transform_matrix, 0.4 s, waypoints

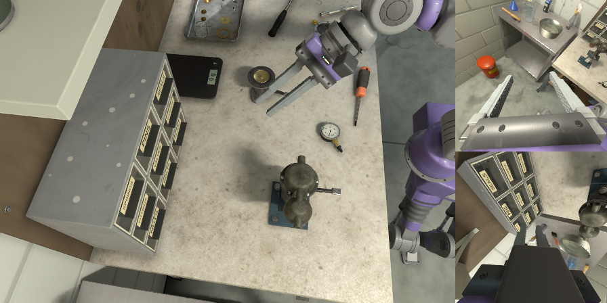R 89 -686 348, 34 -67 -66, 39 74 -55, 19. L 362 62 355, 42 -67 -62, -71 -67 24, 80. Camera 434 -681 836, -44 -11 -89, -15 99 -5
right matrix: -0.857 0.387 0.340 0.089 0.070 0.742 -0.667 -0.686 -0.510 -0.548 -0.663 0.348; gripper: 0.019
left matrix: 0.573 -0.705 0.418 0.362 -0.335 -0.667 -0.666 0.062 0.748 0.242 -0.618 0.355; gripper: 0.080

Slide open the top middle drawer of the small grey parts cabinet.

right matrix: -0.972 0.198 0.125 0.119 -0.009 0.500 -0.866 -0.789 -0.234 -0.843 -0.484 0.298
